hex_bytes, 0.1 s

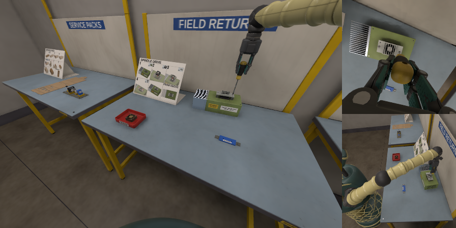R 401 197 696, -1 100 1, 92 1 -38, 31. Base. Camera 476, 0 59 81, 100 0 0

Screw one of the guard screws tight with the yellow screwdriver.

8028067E68007FC789D89800800800
